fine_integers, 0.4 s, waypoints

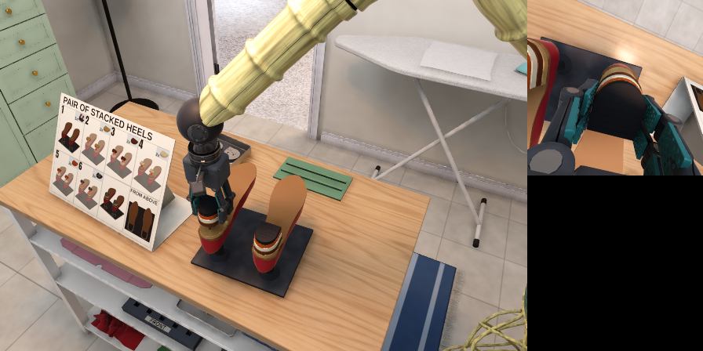R 831 -97 1045, 0 0 -100, 98 -20 0, 53. Base. Camera 582 482 1693, 16 -73 -67, -98 -21 -1
83111,-9727,104489,-24287,-19917,10,5280,0,0,0

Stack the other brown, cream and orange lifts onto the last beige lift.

83131,-9670,103522,-24400,-19897,-9,4639,28,1,-1
